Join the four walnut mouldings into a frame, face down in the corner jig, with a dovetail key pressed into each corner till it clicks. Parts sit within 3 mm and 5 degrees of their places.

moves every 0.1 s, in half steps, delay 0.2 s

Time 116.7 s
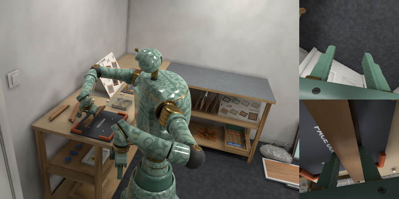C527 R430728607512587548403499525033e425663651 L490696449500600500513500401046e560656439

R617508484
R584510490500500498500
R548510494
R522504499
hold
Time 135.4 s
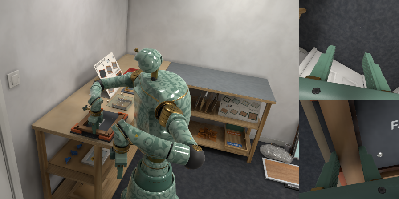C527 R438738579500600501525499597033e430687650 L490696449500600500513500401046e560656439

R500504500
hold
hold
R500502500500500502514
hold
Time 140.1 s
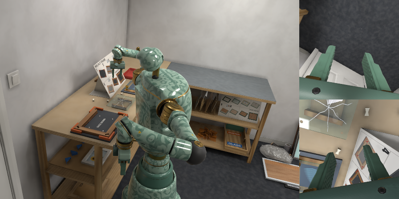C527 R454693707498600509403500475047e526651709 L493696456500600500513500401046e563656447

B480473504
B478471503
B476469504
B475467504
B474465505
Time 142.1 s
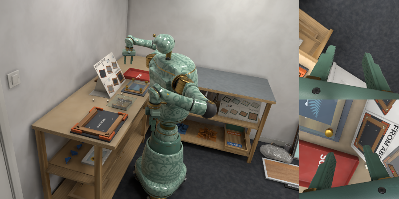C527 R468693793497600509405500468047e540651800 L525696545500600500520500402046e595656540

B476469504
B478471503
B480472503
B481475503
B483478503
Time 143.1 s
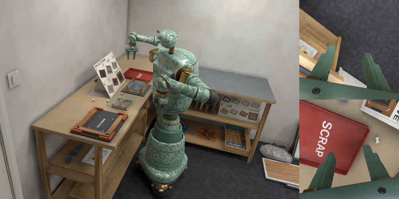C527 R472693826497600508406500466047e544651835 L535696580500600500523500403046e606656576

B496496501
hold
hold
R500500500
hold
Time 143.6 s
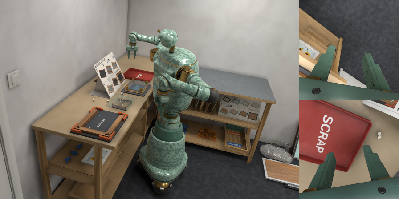C527 R472693830497600508406500466047e544651839 L537696584500600500523500403046e607656581

hold
R485500506498504500500
R464500515496508501500
R431500527490512499500
R404502535486518500500e411508510
R386506538482522502500e392514505
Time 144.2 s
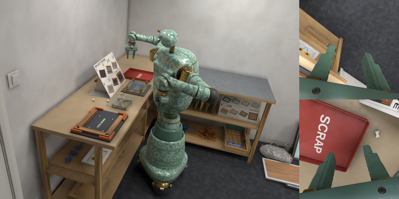C527 R469693831497600507405500468047e541651840 L537696584500600500523500403046e607656581

R378508535480526503500e389518497
R374512525478528505500
R373520515477530509500
R377536500476532513500
R385554485476534515500
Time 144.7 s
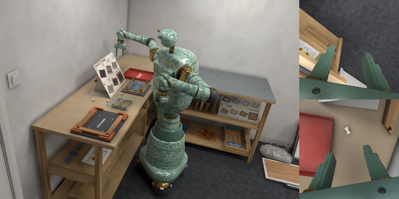C527 R439695840496599490401495489047e512654840 L536696584500600500523500403046e607655581

R405574470480528517500
R428592461484520514500
R454604460489512510500
R471602464495506507500
R484580472
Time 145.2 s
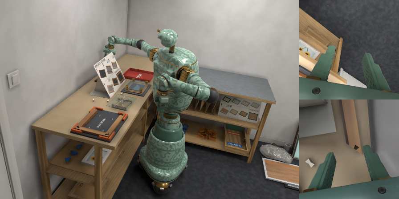C527 R412713835481594473402485517047e493658833 L536696584500600500523500403046e607656581

R492550483
R497524492
hold
hold
hold
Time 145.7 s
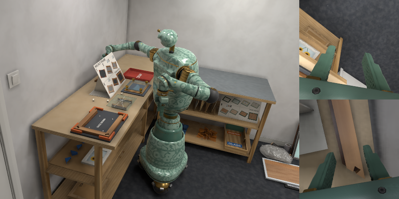C527 R408731829478593471403483519047e488660831 L536696584500600500523500403046e607656581

hold
hold
hold
R500498502
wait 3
R496518497497500496500
R493536491497500494500
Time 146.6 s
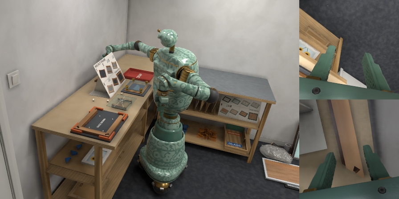C527 R408731829478593471403483519047e488660831 L536696584500600500523500403046e607656581

R490544487499500494500
R492538487
R494530489
R497520494
R497510496
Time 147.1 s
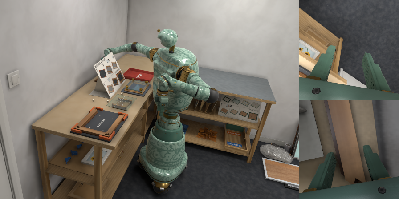C527 R406740827481594470403487519047e482663827 L536696584500600500523500403046e607656581

hold
R500502500
hold
R500502500500500500460
R500502500500500500460
R500500500500500502461
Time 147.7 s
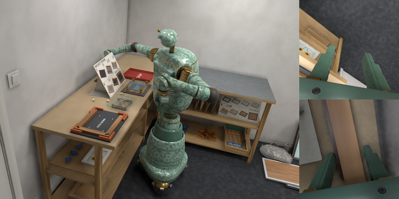C527 R405742826481594470403487519046e481664826 L536696584500600500523500403046e607656581

hold
R500498502
R501484506500500500500
R505460509
R510422513
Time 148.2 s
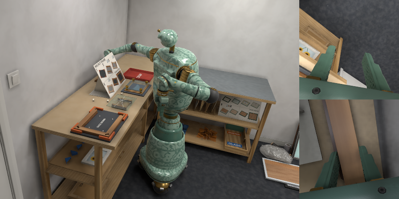C527 R405742826481594470403486519033e481663826 L536696584500600500523500403046e607656581

R512388517500500498500
R513372518
R510366515
R508364511498498498500
R507364507497498496500
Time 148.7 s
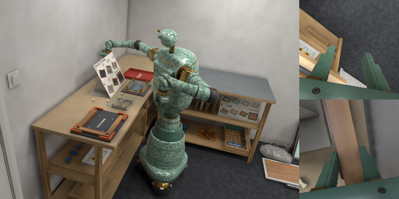C527 R408716830481594471403487520033e488659831 L536696584500600500523500403046e607656581

R506364503
R507366495499500496500
R509368477499502496500
R512376454500504498500
R518400423500508498500e493476493 Le500502500
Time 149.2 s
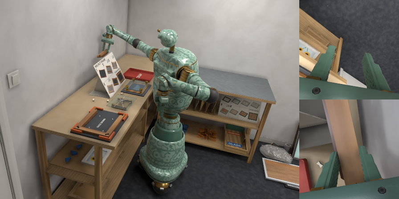C527 R410680831484594470403489520033e484655828 L536696584500600500523500403046e607656581

R524426396500510498500
R528456377498512498500
R529478369497516496500
R528490367497518496500
R530496367498518498500
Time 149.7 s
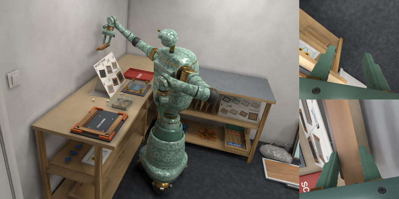C527 R414660806481594472405490529033e482651827 L536696584500600500523500403046e607656581

R530502367496520499500
R528506367496524499500
R528508365498526498500e468488472 Le500502500
R528510365498526500500
R528510367498528500500
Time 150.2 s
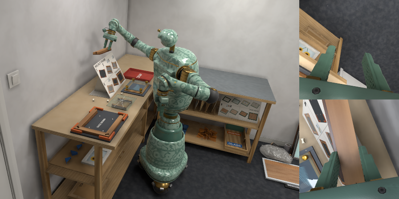C527 R421660771476594476413490549033e479652824 L536696584500600500523500403046e607656581

R531514369498530498500
R531516369498532498500
R531520369498532500500
R531524371498534500500
R534528374498534500500
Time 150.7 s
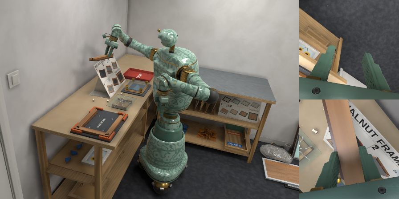C527 R429664736470594483430491571033e465648809 L536696584500600500523500403046e607656581

R534534376498534500500e458486387
R536538378500536500500e468476381 Le500500498
R536542380500538500500e481474377
R539546384498538500500e492482378
R539556388498536500500e501492373
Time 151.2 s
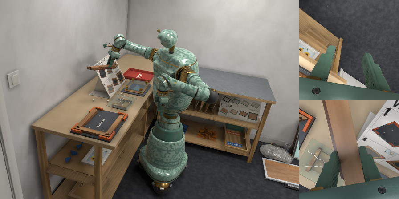C527 R437673702466594493457491590033e452644778 L536696584500600500523500403046e607657581

R538560390498536500500e511498371
R540566392498536500500e519510374
R540570396498536500500e528522377
R539576402498534502500
R538584406498532502500e544540391
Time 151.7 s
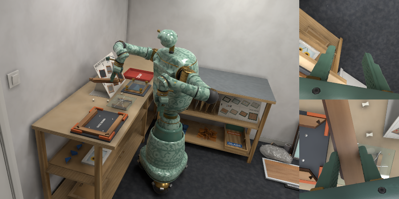C527 R448689672465594505491491599033e453642744 L536696584500600500523500403046e607656581

R537594412498530500500
R532600421498528500500
R526608438498522500500e553566426
R520606457498516500500e545562447
R511584476498508500500
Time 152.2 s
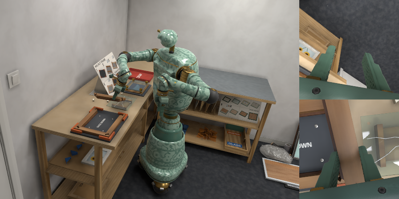C527 R457714649468593515520491598033e466654715 L536696584500600500523500403046e607656581

R505556491
R500526498
R500508500500502500500
R500500502
hold
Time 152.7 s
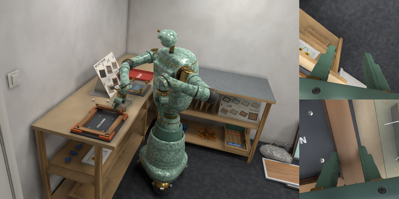C527 R459730644468594516525492596033e473666707 L536696584500600500523500403046e607656581

R498500502
R498506500498500502500
R498514500497500504500
R498518500
R500518500
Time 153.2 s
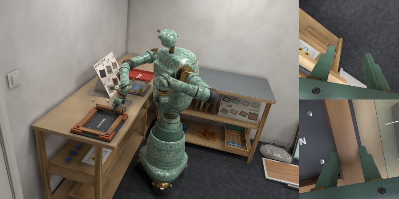C527 R459731644468593516526493596033e473666707 L536696584500600500523500403046e607656581

R500512498
R499506496
R499504494
R499506494
R499512494
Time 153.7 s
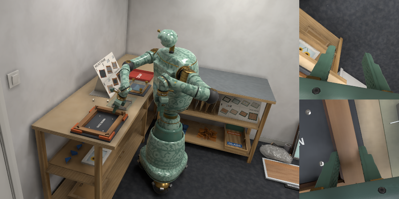C527 R458735644467593516526493596033e474669706 L536696584500600500523500403046e607656581

R500516498
R500514502
R500510502
hold
hold
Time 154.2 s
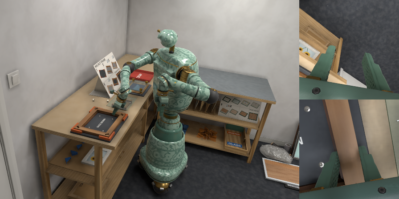C527 R458738643467593515526494596033e476671705 L536696584500600500523500403046e607656581

hold
hold
R500502502500500500514
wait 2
R500498500
R504488497
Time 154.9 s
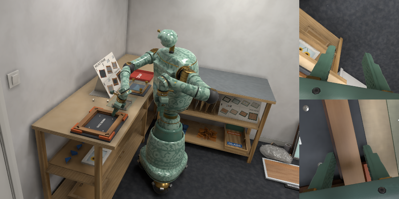C527 R458739643467593515526494596047e476671705 L536696584500600500523500403046e607656581

R510474497
R515450508
R516422530500498500500
R509416565500496498500
R494434602500494498500
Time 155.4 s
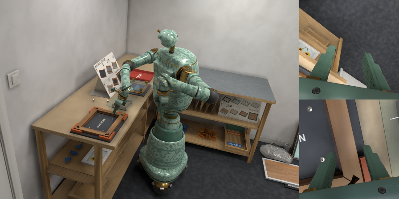C527 R460731644467593515526494596047e475668706 L536696584500600500523500403046e607656581

R483456625500492498490
R477468632499492496500
R476472634501492496500
R474476635501492496500
R472478633501492496500
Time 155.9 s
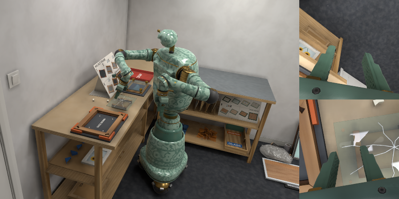C527 R457717672467594510519496598037e456655731 L536696584500600500523500403046e607656581

R472478633501492496500e486490639
R471476633501492496500
R469476631500490498500
R469474629500490498500
R469470629501490496500
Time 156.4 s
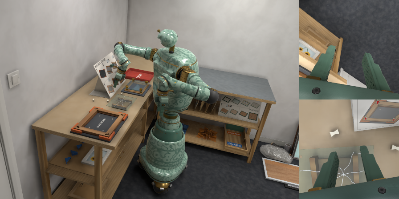C527 R450711707469595507510496599037e450651769 L536696584500600500523500403046e607656581

R469466629501488496500
R469464629501488496500
R475462630499486496500
R483462629499486494500
R496466632501486494500
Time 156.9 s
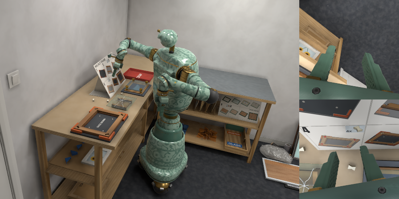C527 R441702741472596503499496600037e464650808 L536696584500600500523500403046e607656581

R508474632501486496500
R520482635499486496500
R528488633499486496500e616554553
R534496633501486496500e617548543
R538502632501488496500e615538529
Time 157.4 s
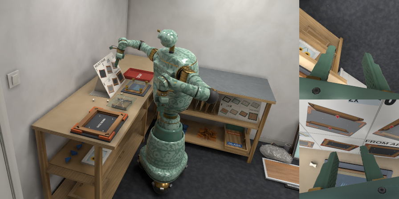C527 R443695777476597499486498599037e493660833 L536696584500600500523500403046e607656581

R540510634501488494500e612526519
R538516632501488496500e602516510
R528528631501488496500e591506504
R515542629501490496500e563502500
R498560617503490496500e534508499
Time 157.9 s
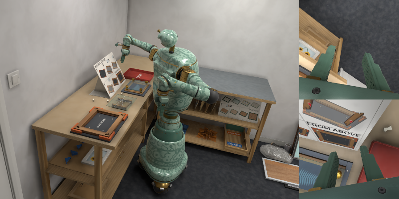C527 R453697811480598496474499597037e523670840 L537696584500600500523500403046e607656581

R477580600504492497500
R464598576502494498500
R460610548e475528495
R467598525e477534493
R479570511502498502500e487528494
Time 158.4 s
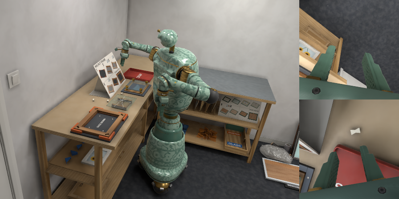C527 R449718837485599494467500594037e530672840 L536696584500600500523500403046e607656581

R492540503
R498516500
hold
hold
R498518498
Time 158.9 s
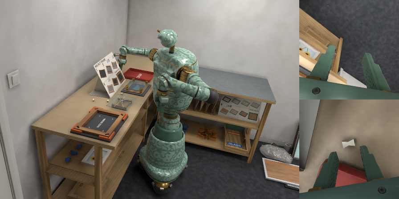C527 R445731839484599495466499594037e526678839 L536696584500600500523500403046e607656581

R494538497
R492544497
R494540497e491516495
R496532499e495518495
R496522499
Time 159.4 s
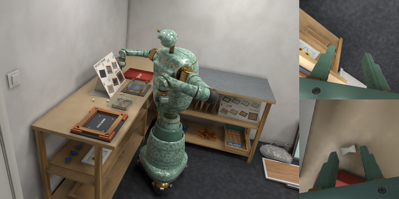C527 R443739839484599495466499594037e525680838 L536696584500600500523500403046e607656581

R498512498
R500504500
hold
hold
R500498500500502500464
hold
